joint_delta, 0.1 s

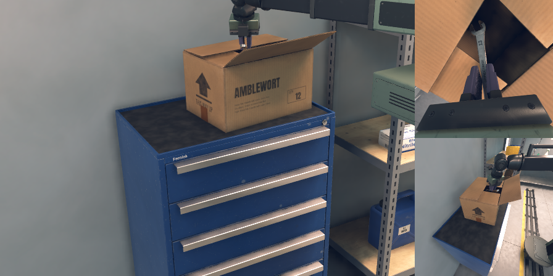R joints -19 166 166 -14 -81 57, 783 205 270, 22 -17 -96, -60 -80 0, 12. Torso joints 936. Camera -801 1096 730, 83 -38 -40, -44 -90 -5

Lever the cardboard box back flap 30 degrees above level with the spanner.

R498504504477517507489
